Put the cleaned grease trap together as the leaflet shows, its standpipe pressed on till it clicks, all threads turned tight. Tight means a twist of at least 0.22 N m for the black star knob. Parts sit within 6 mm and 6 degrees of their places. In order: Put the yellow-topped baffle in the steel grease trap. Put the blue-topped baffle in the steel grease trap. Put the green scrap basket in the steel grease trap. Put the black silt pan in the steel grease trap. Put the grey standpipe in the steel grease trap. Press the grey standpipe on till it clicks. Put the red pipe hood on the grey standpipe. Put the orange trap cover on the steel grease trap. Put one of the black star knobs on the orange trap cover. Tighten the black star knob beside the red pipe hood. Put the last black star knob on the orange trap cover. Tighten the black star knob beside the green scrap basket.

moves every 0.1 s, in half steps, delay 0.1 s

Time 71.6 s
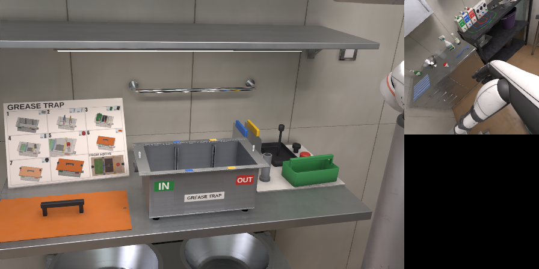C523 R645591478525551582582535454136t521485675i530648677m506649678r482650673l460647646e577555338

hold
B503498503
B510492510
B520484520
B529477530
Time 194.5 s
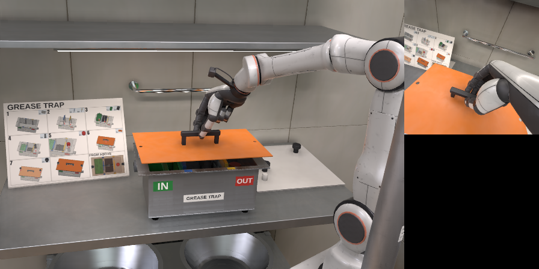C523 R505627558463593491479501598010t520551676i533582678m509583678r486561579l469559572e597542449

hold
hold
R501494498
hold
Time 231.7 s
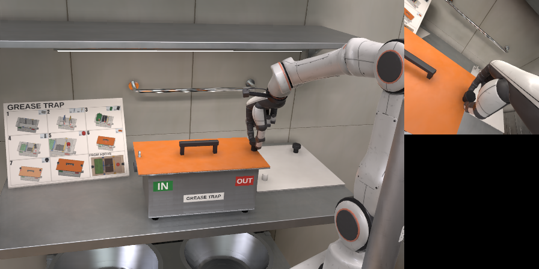C523 R550636568500600500478500598018t519538677i523591677m509564599r486559588l469557579e600542445

Rt501496500i499506501
Rt495498500i505504500
Rt487501500i514499500
Rt480507500i519493500
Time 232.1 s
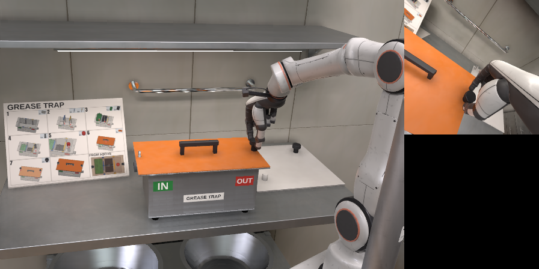C523 R550636568500600500478500598024t517535677i524597678m509564599r486559588l469557579e600542445

Rt482511500i518490500
Rt491511499i509490499
Rt501512499i499489498
Rt508512499i493488497
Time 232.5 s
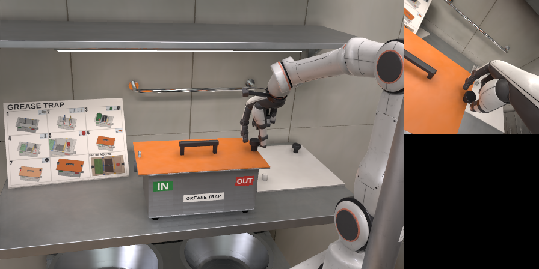C523 R550636568500600500478500598008t498545677i544586678m509564599r486559588l469557579e600542445

Rt511509500
Rt510507500i495494499
Rt511506500i495495499
Rt512506499i493496498
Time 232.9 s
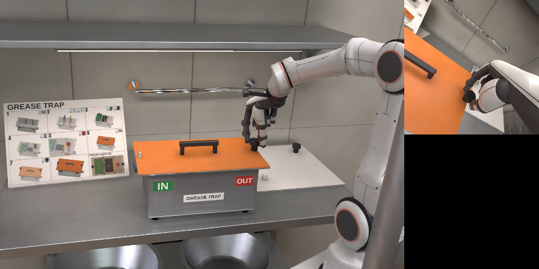C523 R550636567500600500478500598007t501545677i539583678m509564599r486559588l469557579e600542445

Rt514506498i492496497
Rt515507498i491496497
Rt515508498i491495497
Rt515510497i492493497
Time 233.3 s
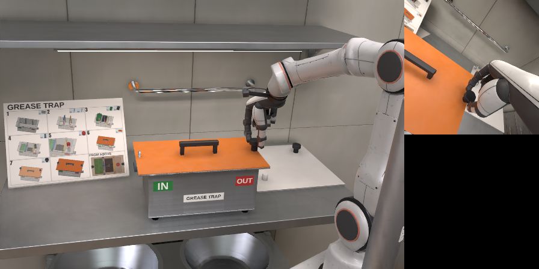C523 R550636568500600500478500598015t509540677i531589678m509564599r486559588l469557579e600542445

Rt513511497i493492497
Rt507500499i495502500
Rt504498500i498504500
Rt502496500i499506501
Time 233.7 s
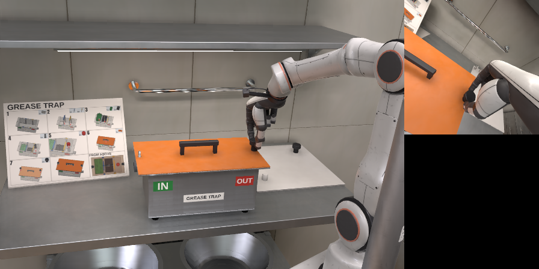C523 R550636568500600500478500598019t519538677i522592678m510564599r486559588l469557579e600542445

Rt498497500i502504500
Rt490499500i510501500
Rt482505500i518495500
Rt479510500i519490500
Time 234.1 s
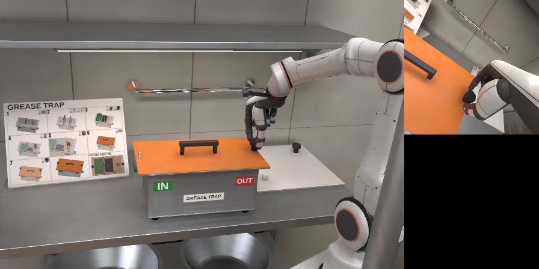C523 R550636568500600500478500598024t514535677i528596678m509564599r486559588l469557579e600542445

Rt486511500i512489500
Rt497511500i503490499
Rt507512499i496489498
Rt510512499i493489497
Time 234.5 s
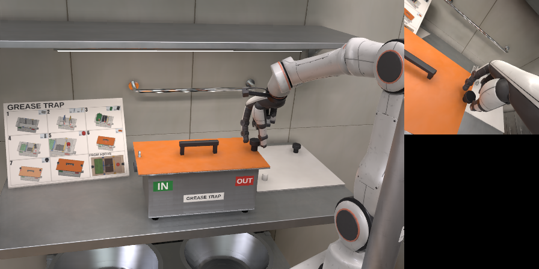C523 R550636567500600500478500598005t499547677i542582678m509564599r486559588l469557579e600542445

Rt511507500i495494498
Ri495495498
Rt512506499i494496498
Rt513506498i492496497
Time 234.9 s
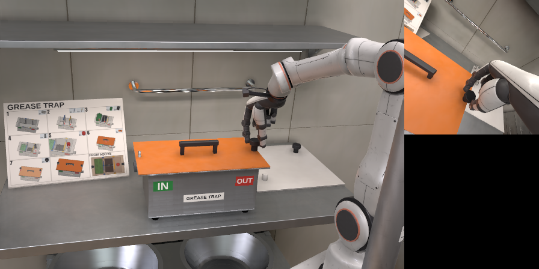C523 R550636567500600500478500598006t501546677i539583678m509564599r486559588l469557579e600542445

R500500500t515506498i491496497
Rt516507498i491495497
Rt515509497i491494497
Rt514510497i493492497
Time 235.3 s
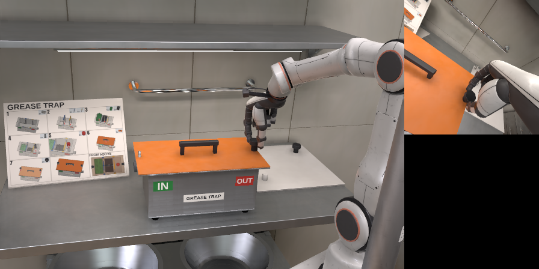C523 R550636568500600500478500598016t511540677i529589678m509564599r486559588l469557579e600542445

Ri495491498
Rt505499500i497503501
Rt502496500i498506501
Ri500506500
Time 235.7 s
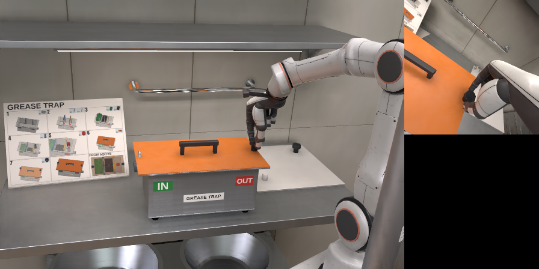C523 R550636568500600500478500598020t520537677i522593678m510564599r486559588l469557579e600542445

Rt494498500i507503500
Rt485503500i515497500
Rt479508500i519491500
Rt482511499i516490499
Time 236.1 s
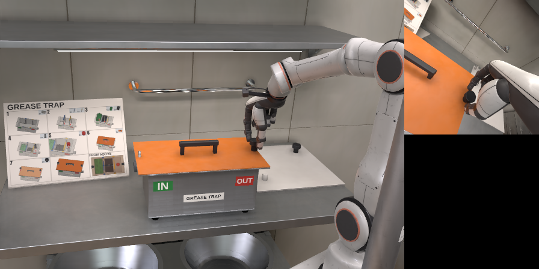C523 R550636568500600500478500598022t510536677i533595679m509564599r486559588l469557579e600542445

Rt493511500i507490499
Rt503511499i498490498
Rt509512500i493488498
Rt511508500i494492498
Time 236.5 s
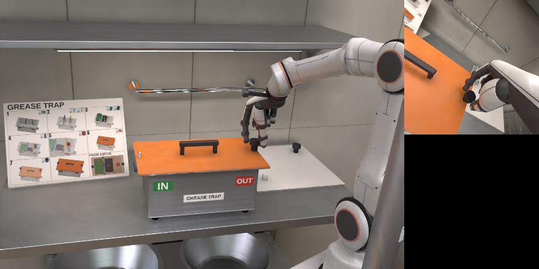C523 R550636567500600500478500598005t499547677i542582677m509564599r486559588l469557579e600542445

hold
Rt512506500i495495498
Rt513506499i493496498
Rt514506498i491497497
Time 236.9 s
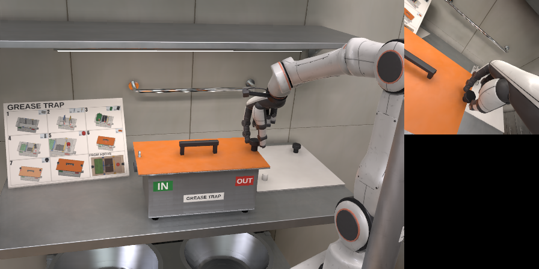C523 R550636567500600500478500598007t502545677i539583678m509564599r486559588l469557579e600542445

Rt515507498i490496497
Rt516508497i491494497
Rt514510497i492493497
Rt512511497i494491497
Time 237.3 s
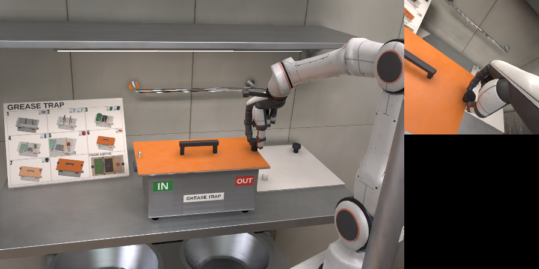C523 R550636568500600500478500598017t513539677i527590678m509564599r486559588l469557579e600542445

Rt506500500i495502500
Rt503497499i498504500
Rt502496499i500506500
Rt497497500i504504500
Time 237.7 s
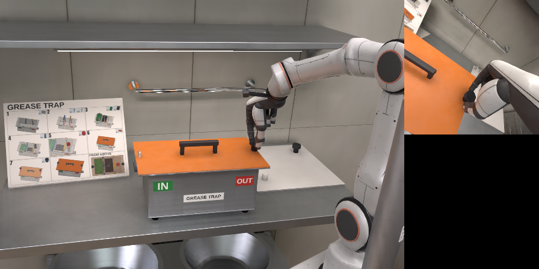C523 R550636568500600500478500598021t520537677i521594678m510564599r486559588l469557579e600542445

Rt488500500i512500500
Rt480506500i518494500
Rt480511500i518490500
Rt489511500i511490500
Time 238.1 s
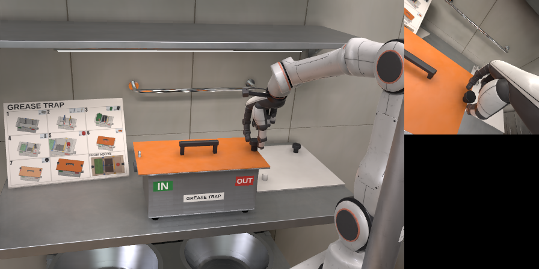C523 R550636568500600500478500598017t501539677i540591678m509564599r486559588l469557579e600542445

Rt500511500i501490499
Rt508512500i495488498
Rt510512499i493489497
Rt510508500i495494498
